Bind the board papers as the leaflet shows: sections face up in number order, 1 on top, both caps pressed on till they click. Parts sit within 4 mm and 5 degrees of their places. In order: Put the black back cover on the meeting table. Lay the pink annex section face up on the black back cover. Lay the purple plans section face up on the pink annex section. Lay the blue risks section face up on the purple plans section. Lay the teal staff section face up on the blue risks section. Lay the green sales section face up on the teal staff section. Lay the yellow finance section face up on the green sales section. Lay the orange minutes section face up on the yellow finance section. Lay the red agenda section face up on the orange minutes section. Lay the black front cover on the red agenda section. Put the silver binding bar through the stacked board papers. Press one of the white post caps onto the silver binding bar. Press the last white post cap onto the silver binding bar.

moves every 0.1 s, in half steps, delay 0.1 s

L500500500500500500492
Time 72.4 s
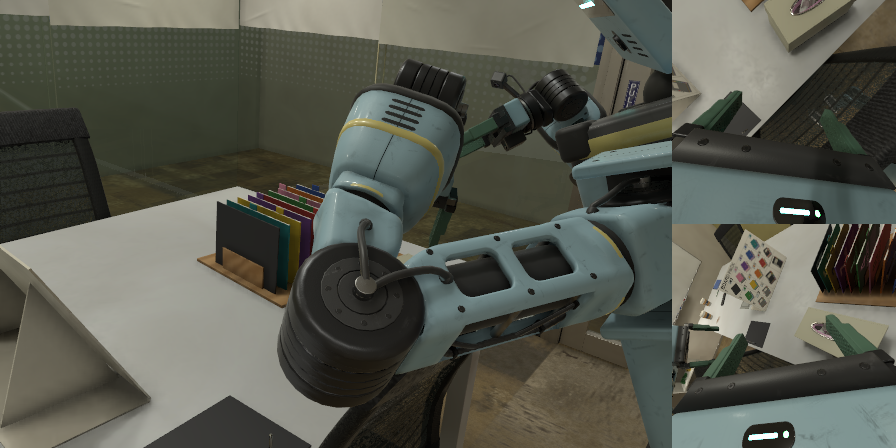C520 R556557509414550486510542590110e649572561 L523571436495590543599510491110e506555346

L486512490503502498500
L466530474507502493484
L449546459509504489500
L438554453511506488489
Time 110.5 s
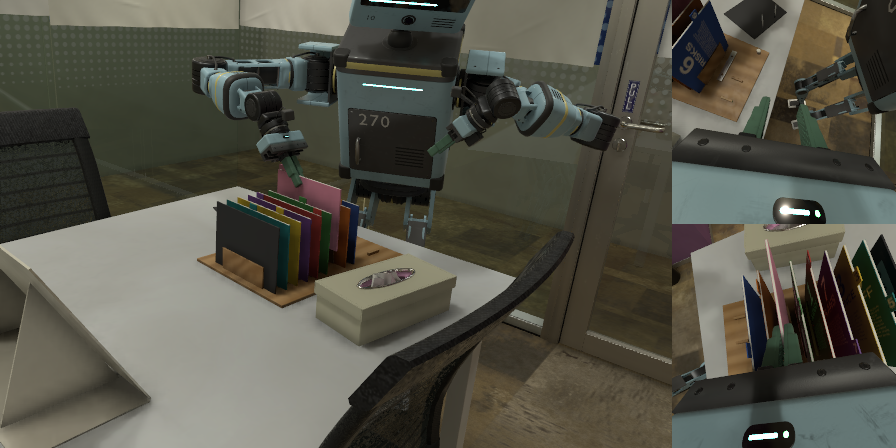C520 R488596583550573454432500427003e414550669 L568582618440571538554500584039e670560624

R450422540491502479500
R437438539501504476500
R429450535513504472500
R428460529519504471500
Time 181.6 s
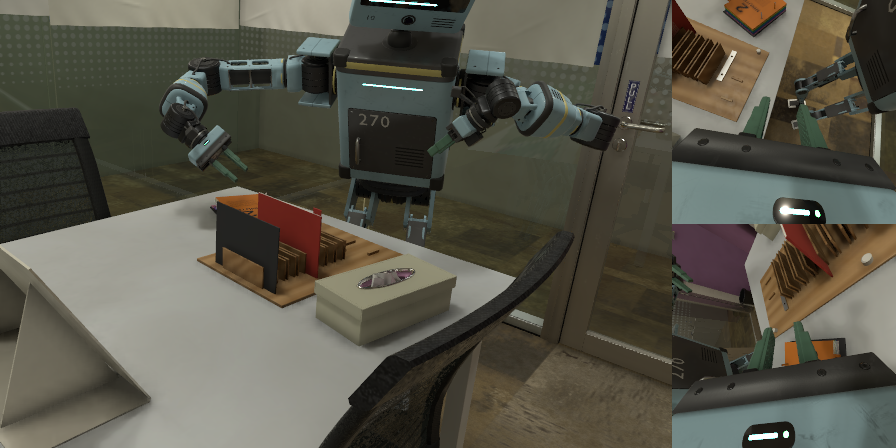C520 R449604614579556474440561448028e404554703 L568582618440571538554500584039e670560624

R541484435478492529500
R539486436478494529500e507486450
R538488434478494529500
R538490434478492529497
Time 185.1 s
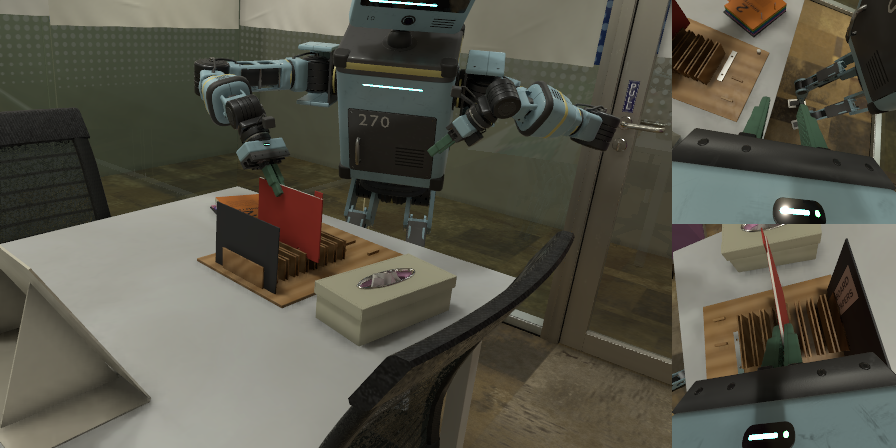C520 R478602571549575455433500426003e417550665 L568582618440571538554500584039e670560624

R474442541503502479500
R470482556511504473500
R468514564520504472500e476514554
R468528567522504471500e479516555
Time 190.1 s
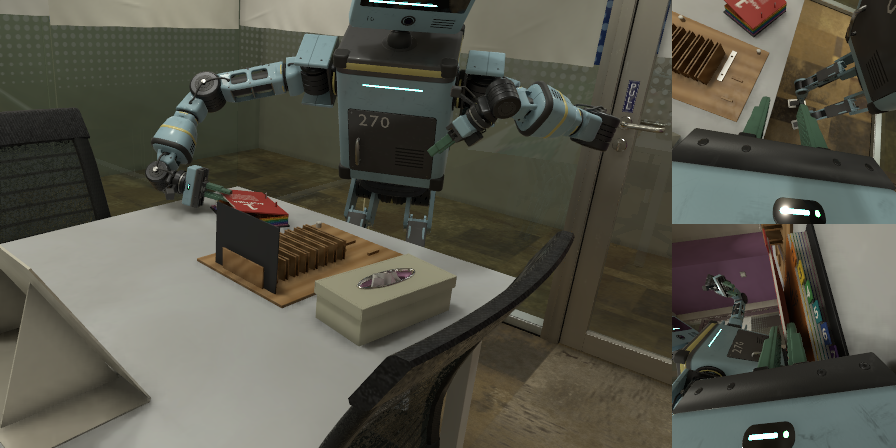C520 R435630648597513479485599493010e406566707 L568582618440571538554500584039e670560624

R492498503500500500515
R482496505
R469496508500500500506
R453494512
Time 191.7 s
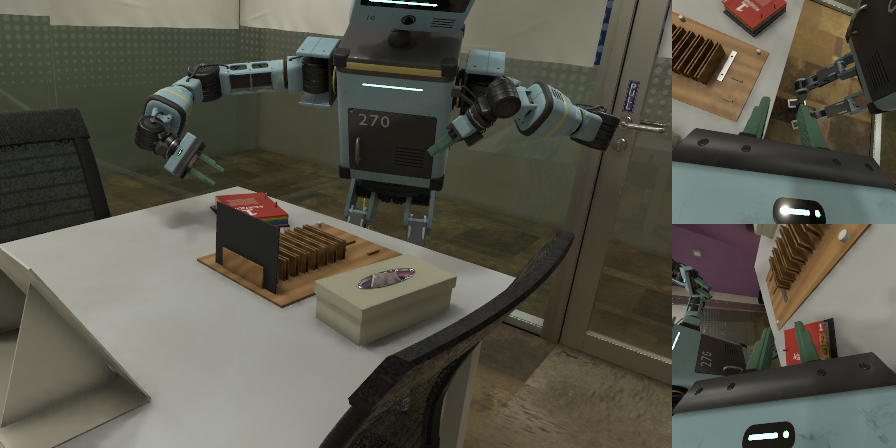C520 R433609618588544480452579462030e405557698 L568582618440571538554500584039e670560624

R520474415479492530500
R520476415478492529500
R520482415478494529500
R522484414478494529500e518482440
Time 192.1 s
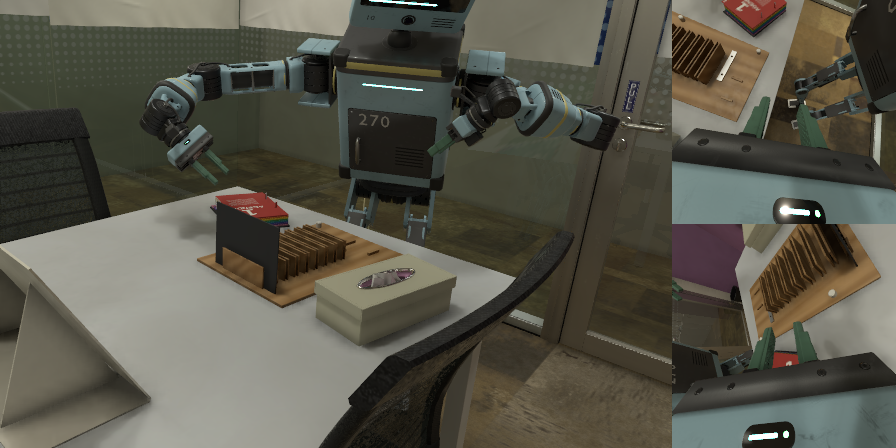C520 R439603597576560476438557445027e408556686 L568582618440571538554500584039e670560624

R521484412478492532500
R519488413478492532500
R519492413478494529500
R519494413478494529500
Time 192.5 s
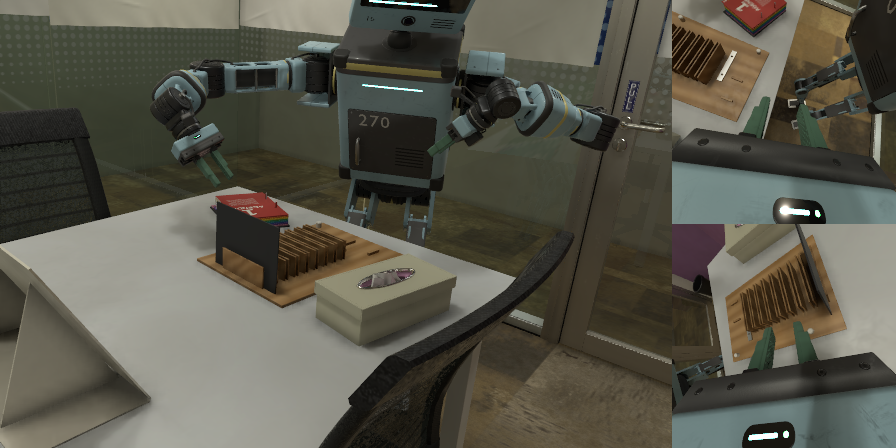C520 R444600578563571469432531434027e413552672 L568582618440571538554500584039e670560624

R519492416478494529500
R518492429483494525500
R512496446488496518500
R506498470491498511500
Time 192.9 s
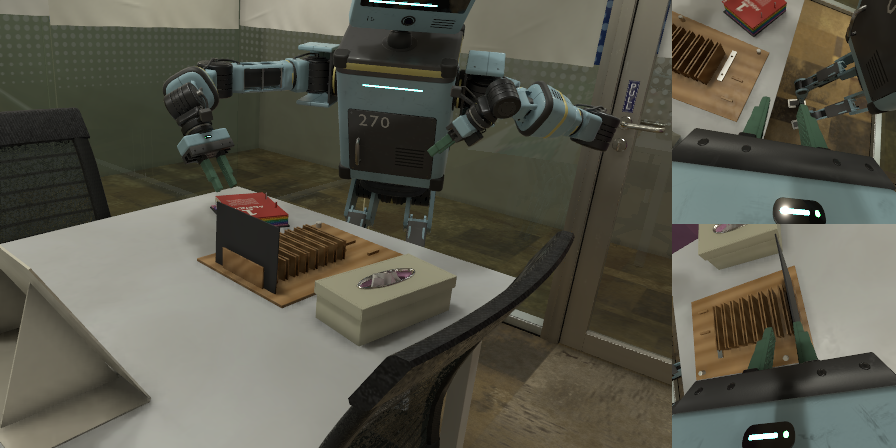C520 R448598562551576461432509427027e421550659 L568582618440571538554500584039e670560624

R501500487
hold
hold
hold
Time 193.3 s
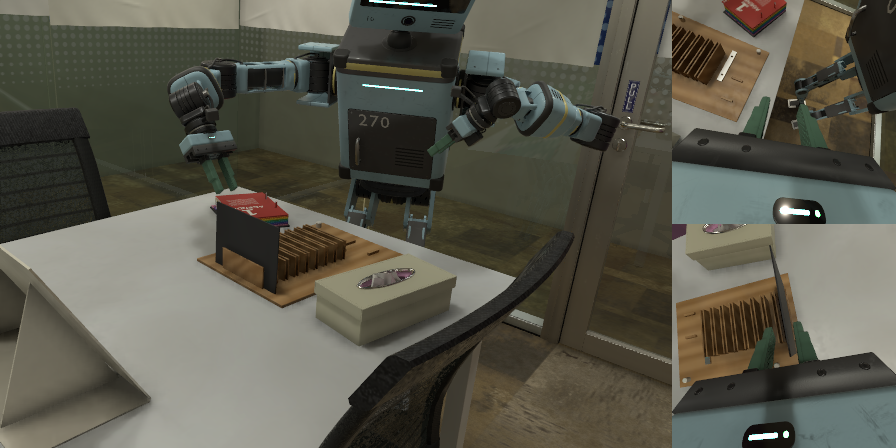C520 R449598556547578458433500426027e423550656 L568582618440571538554500584039e670560624

R500500500
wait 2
R508516490498500501493
R516532480498500501491
R522544476
R524546475
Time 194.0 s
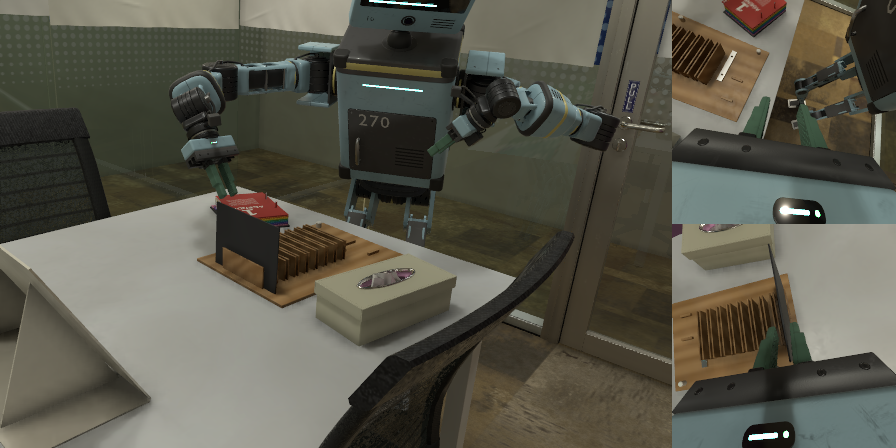C520 R451601554546578457433500426018e425552654 L568582618440571538554500584039e670560624

R525544476
R522538478
R513524487
hold
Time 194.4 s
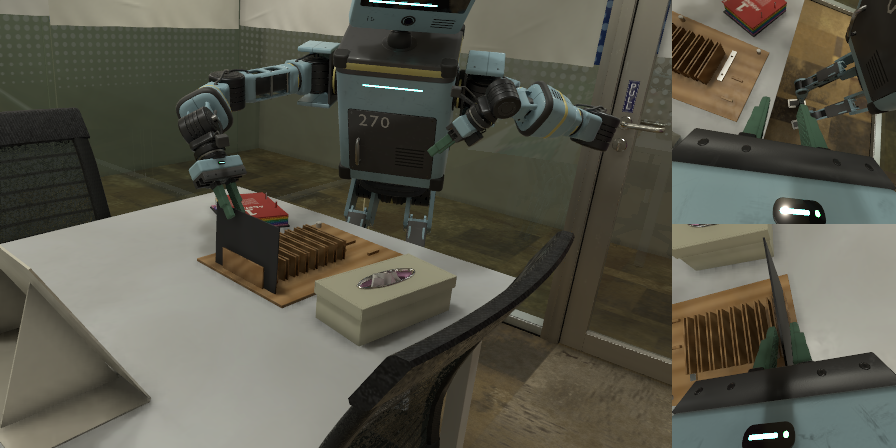C520 R456611548547577457433500426018e431557649 L568582618440571538554500584039e670560624

hold
R500498500500500500482
R500500500
hold
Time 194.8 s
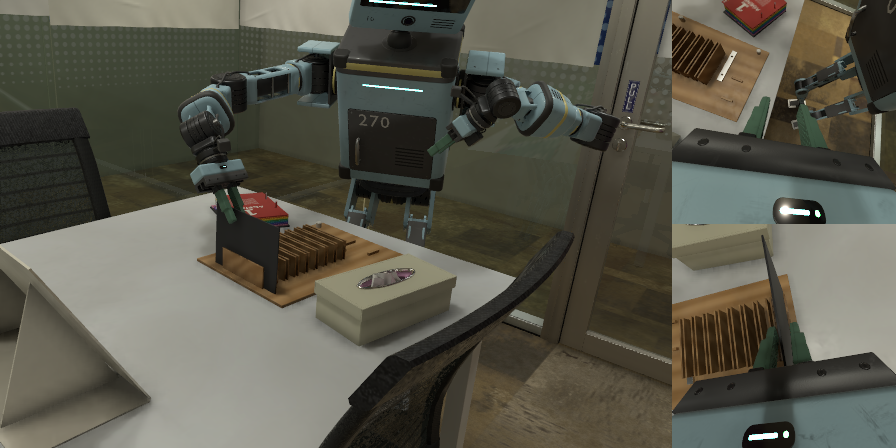C520 R457612548546577457433500426014e432557648 L568582618440571538554500584039e670560624

hold
hold
hold
R500468500
R500434500e492460503
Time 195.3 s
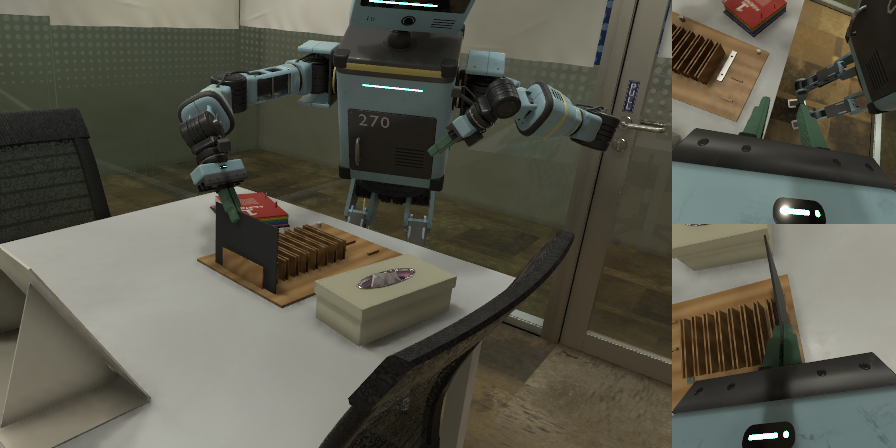C520 R457612548546577457433499426002e432557648 L568582618440571538554500584039e670560624

R498406501499500498500e489448509
R497402509497500495500e481456515
R490418528498500487500e467472534
R484444552503502476500e455488549
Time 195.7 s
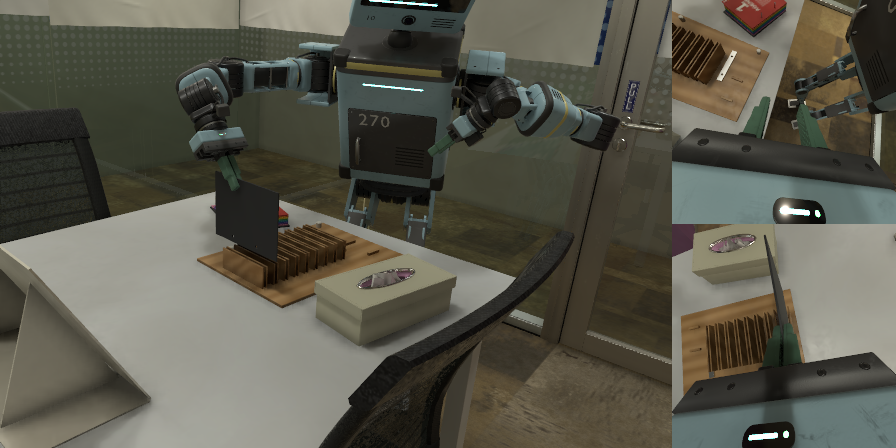C520 R456592549548576456432500426002e429548650 L568582618440571538554500584039e670560624

R481480570511504473500
R485512582520504472500
R488530587522504471500
R488530587522506471500
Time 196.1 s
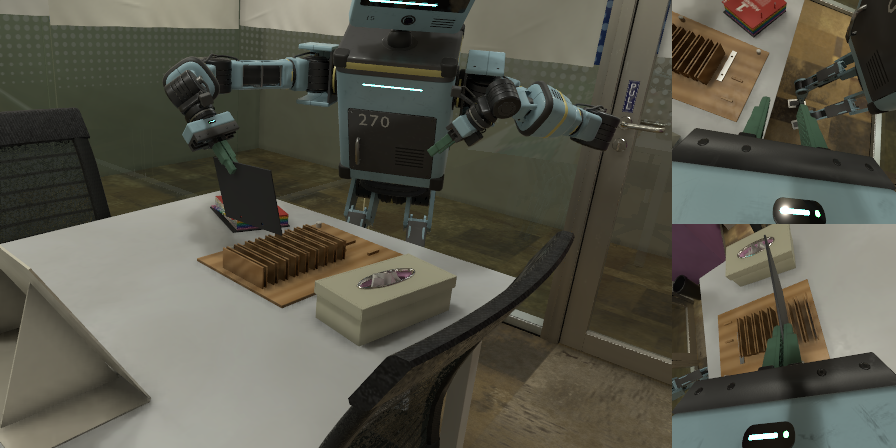C520 R452589565561570462432521430002e419548662 L568582618440571538554500584039e670560624

R486530588525506472500
R485530586525504472500
R485528586523504473500
R485528586523504473500
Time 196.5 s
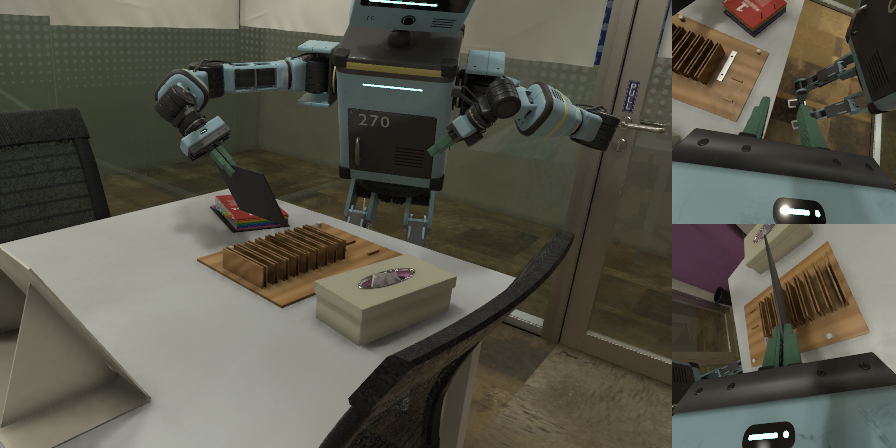C520 R449595584573562471436547439002e411553676 L568582618440571538554500584039e670560624

R485528586523506470500
R485528586523506470500
R484528585523504473500e488506558
R484526585523504473500e490504554
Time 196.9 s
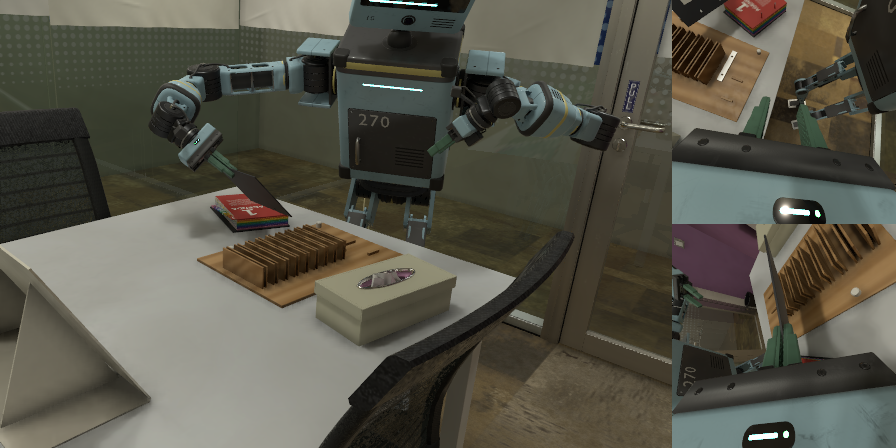C520 R446601601583551476445567451002e407557690 L568582618440571538554500584039e670560624

R484526585523504473500e493506550
R484526585523504473500e494502549
R483526583523506473500
R483526583523506473500
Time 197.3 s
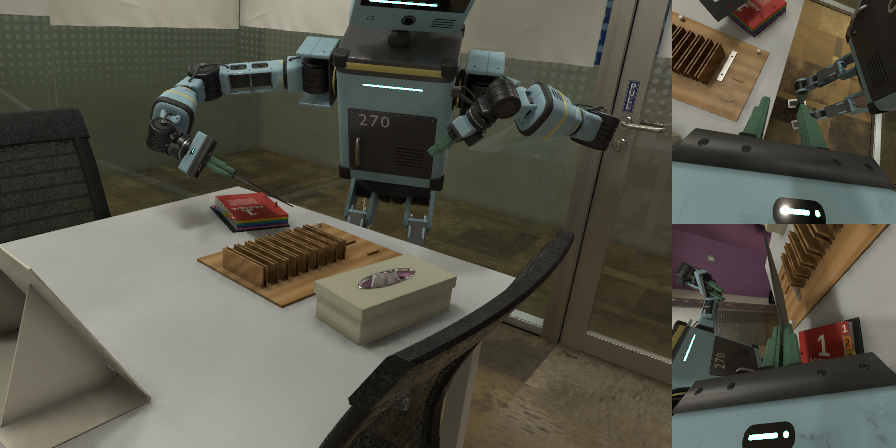C520 R442607620591537481458584466002e405558701 L568582618440571538554500584039e670560624

R483526583523504473500
R482528581521504474500
R484532570519504478500
R489538555517504482500
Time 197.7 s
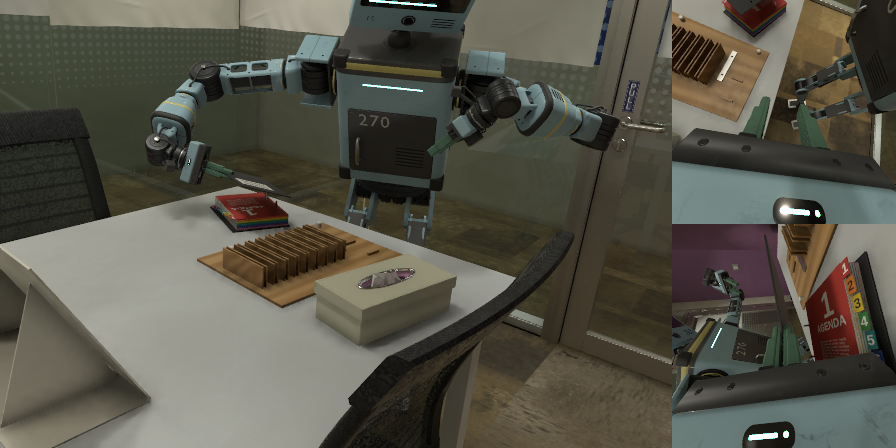C520 R437613640596520482478596485002e404558710 L568582618440571538554500584039e670560624

R492544539511502488500
R495542522504500492500
R499528510502500496500
R499512503
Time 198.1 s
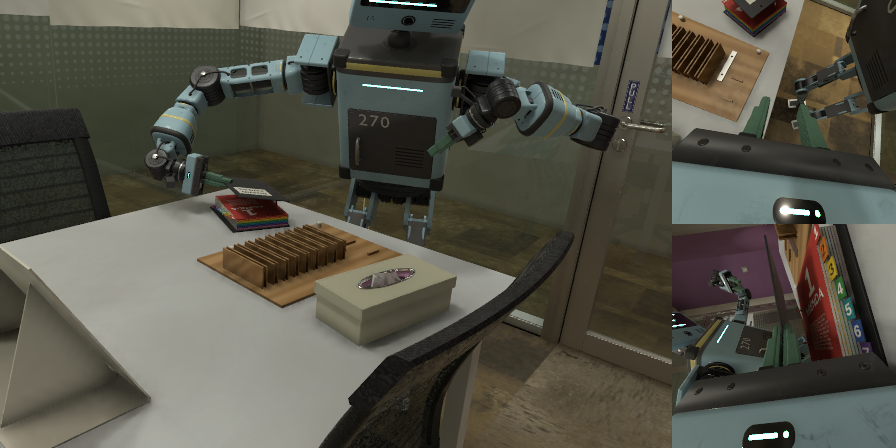C520 R436621647597513482486599492002e405562710 L568582618440571538554500584039e670560624

R498502501
hold
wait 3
R500506500
R500512500
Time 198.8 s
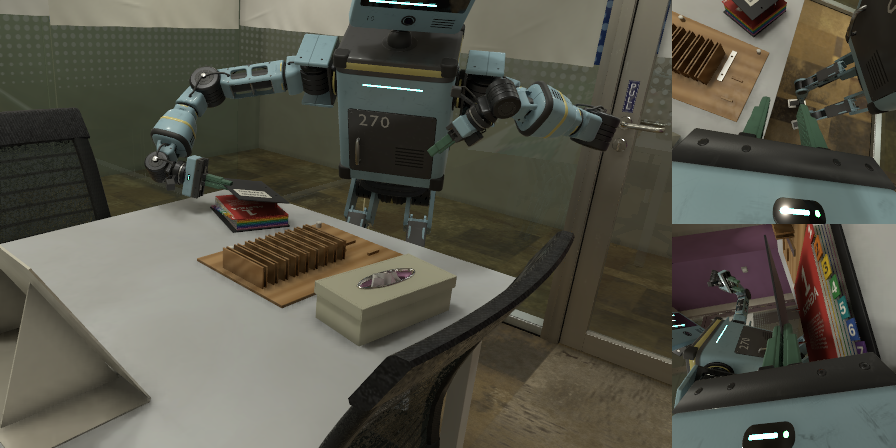C520 R435623648598513482486599493002e405563710 L568582618440571538554500584039e670560624

R500514500
R502514499
R502514499
R500514500
